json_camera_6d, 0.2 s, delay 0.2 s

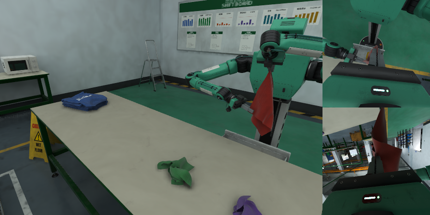R 528 19 1073, 58 52 -62, 80 -23 56, 2. L 567 -198 952, 49 41 77, 75 24 -61, 2. Base. Camera 1459, 0 -93 -37
{"right": {"position": [0.528, 0.019, 1.073], "rotation": [-0.146, 0.824, 0.547, 0.799, -0.228, 0.557], "gripper": 0.002}, "left": {"position": [0.567, -0.198, 0.952], "rotation": [0.437, -0.879, 0.191, 0.754, 0.242, -0.610], "gripper": 0.002}, "base": [0.000, 0.000, 0.000]}

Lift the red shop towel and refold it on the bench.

{"right": {"position": [0.512, 0.008, 1.084], "rotation": [-0.210, 0.773, 0.599, 0.785, -0.232, 0.575], "gripper": 0.005}, "left": {"position": [0.578, -0.192, 0.948], "rotation": [0.599, -0.786, 0.154, 0.657, 0.372, -0.656], "gripper": 0.004}, "base": [0.000, 0.000, 0.000]}
